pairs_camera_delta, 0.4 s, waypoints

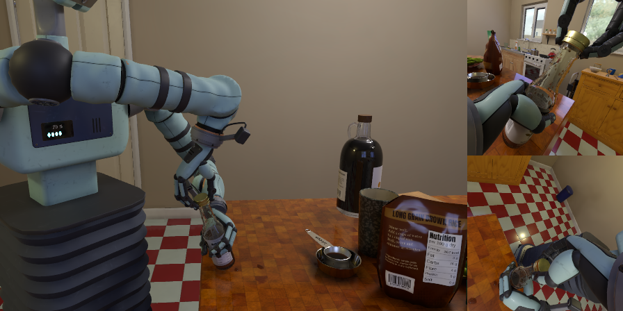R -64 89 689, 25 87 43, -89 38 -26, 21, tips 13 21 105, 18 54 105, 4 56 105. L -49 201 716, -37 69 -62, -87 -1 50, 4, tips 12 -27 101, 18 -48 102, 4 -40 99. Camera 429, 0 -97 -25

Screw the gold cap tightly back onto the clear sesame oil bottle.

R: position x=-1 y=+2 z=+1 rotation rx=+11.2 ry=+39.8 rz=+19.4 grip=-14 thumb thumb_x=+1 thumb_y=+20 thumb_z=-6 index index_x=-1 index_y=-10 index_z=-3 middle middle_x=+0 middle_y=-9 middle_z=-3 | L: position x=+1 y=+3 z=+1 rotation rx=+0.1 ry=-0.2 rz=+0.3 grip=-4 thumb thumb_x=+5 thumb_y=-32 thumb_z=-16 index index_x=-2 index_y=+14 index_z=-5 middle middle_x=+1 middle_y=+9 middle_z=-5
